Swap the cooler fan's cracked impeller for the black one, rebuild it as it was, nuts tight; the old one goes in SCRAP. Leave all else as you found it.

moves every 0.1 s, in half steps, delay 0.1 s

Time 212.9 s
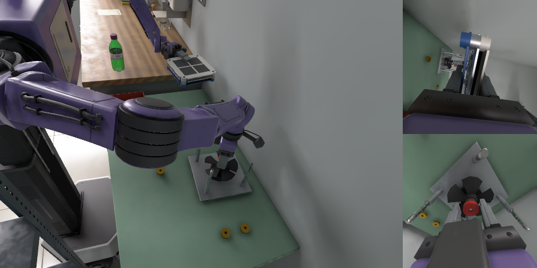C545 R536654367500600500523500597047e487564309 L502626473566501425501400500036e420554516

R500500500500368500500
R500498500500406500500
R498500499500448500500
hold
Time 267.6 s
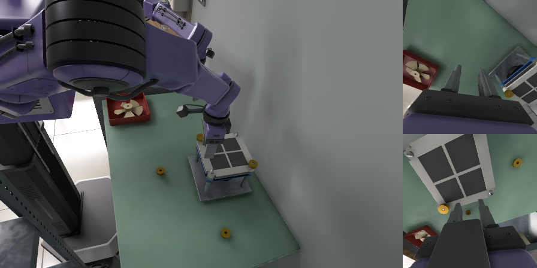C545 R518634361500600500516500401040e475531307 L505630426501600500566499425040e449575489

R394544516500414500500e500514483 L480502585
R397556516500412500500e507524490 L484504565
R403566513500412500500e516534499 L490504540
R412572512499414502500e527536510
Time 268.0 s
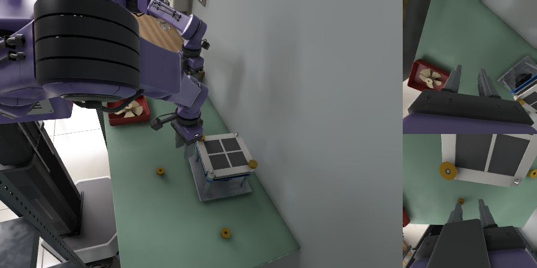C545 R500641364500600500561500421040e475533304 L502631441500600500566500425040e442576500

R426582510500416503500
R440586508502420501500
R458584506502428501500
R472576504500438500500 L500500500
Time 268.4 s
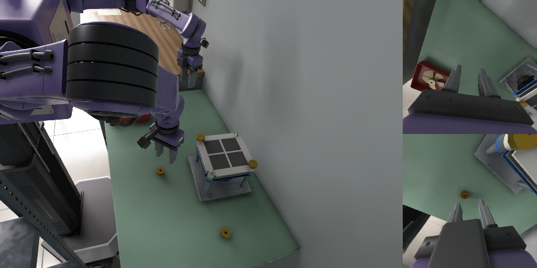C545 R487654365500600499591500459040e480540307 L501631444500600500566500425040e440576502

R483564503500450500500e526546522
R492550501500462500500
R494530501500476500500
hold
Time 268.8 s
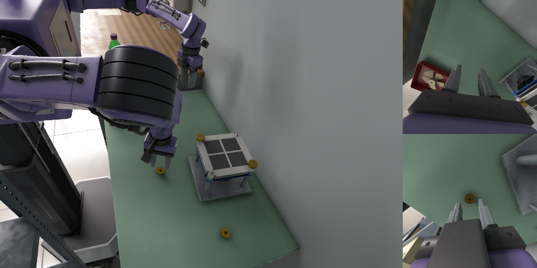C545 R484665366500600499599500490040e485547311 L501631444500600500566500425040e440576502

R500504500
hold
hold
R500518500
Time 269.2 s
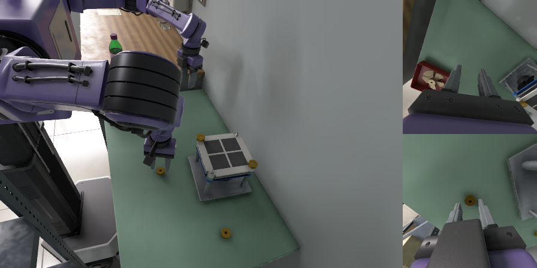C545 R483667366500600499600500495040e485548312 L501631444500600500566500425040e440576502

R500536500503500500500
R500550500
R502548501
R502532501
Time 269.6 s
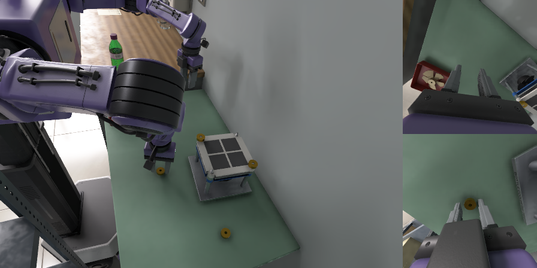C545 R483672366500600500600500495040e487551313 L501631444500600500566500425040e440576502

R500516500
hold
R500500500500500500460
R500500500
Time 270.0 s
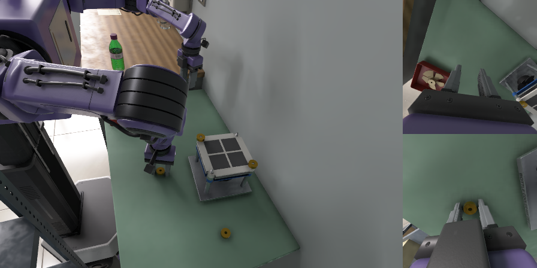C545 R484676366500600500600500495039e488554315 L501631444500600500566500425040e440576502

hold
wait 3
R500476500500496500500e492486487
R502450501500490500500e485468477
R508414503500480500500e474442468
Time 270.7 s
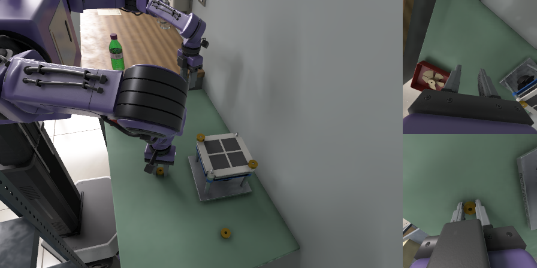C545 R484675366500600500600500495028e488554314 L501631444500600500566500425040e440576502

R515390506500470500500e464430464
R527376510500462500500e458428462
R541374515500458500500e457438461
R557378520499458502500e464452468
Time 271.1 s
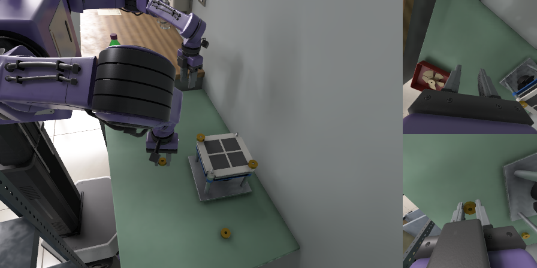C545 R486659367500600501600500509028e483544308 L501631444500600500566500425040e440576502

R574386525499458502500e474468481
R589396531499458502500e486480495
R601408535500458500500e500490510
R612422537500458500500e512500524
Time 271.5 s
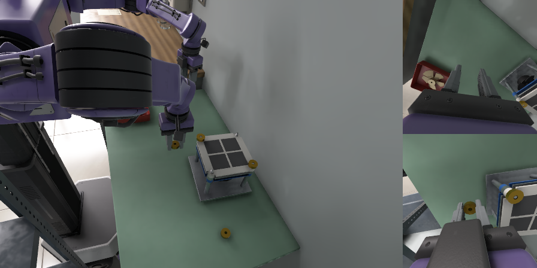C545 R497640370500600500594500533028e478537304 L501631444500600500566500425040e440576502

R618436539500456500500e523508537
R624450541500456500500e530518550
R627462544501456498500e535526558
R628472545501458498500e537534567
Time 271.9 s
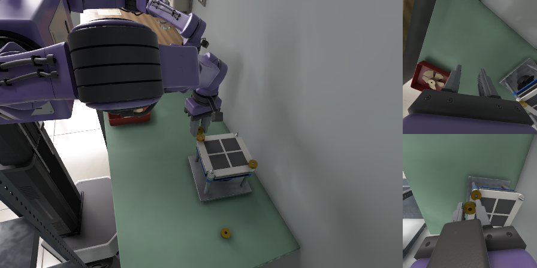C545 R515629377499600500584501555028e481538310 L501631444500600500566500425040e440576502

R628482542501460498500e537542574
R619492541501462498500e536548579
R606502535501466498500e530550574
R584508527500474497500
